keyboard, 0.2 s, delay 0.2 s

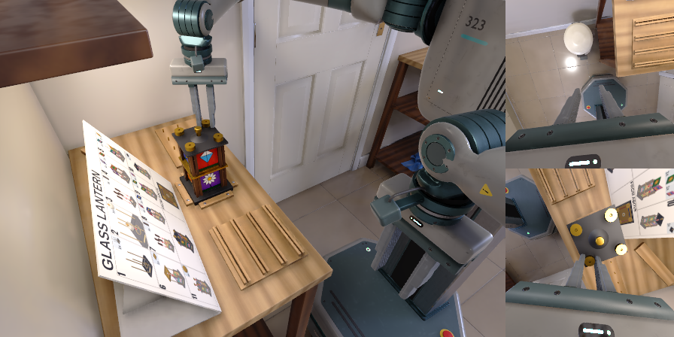R -129 441 693, 0 100 0, -100 0 0, 24. L 224 451 251, 0 100 0, -50 0 86, 46. Base. Camera 630, 0 66 75, 100 1 0

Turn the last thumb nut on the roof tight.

R> e24 x9
